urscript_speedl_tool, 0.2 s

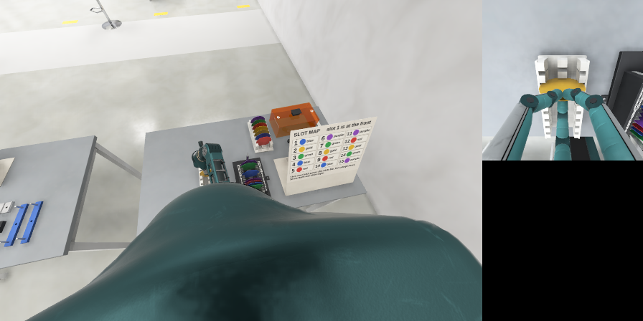R -187 806 359, 0 100 0, 95 0 -32, 3, tips 0 -9 153, 8 5 154, -9 5 154. Base. Camera 1720, 0 89 46, 100 0 0

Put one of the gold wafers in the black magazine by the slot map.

speedl(in_tool([-0.001, 0.000, -0.149, 0.00, 0.00, 0.00]), a=5)
rq_move(255)
set_thumb([0.000, 0.046, -0.023])
set_index([-0.060, -0.033, -0.033])
set_middle([0.061, -0.036, -0.036])
set_base([0.000, 0.000, 0.00])
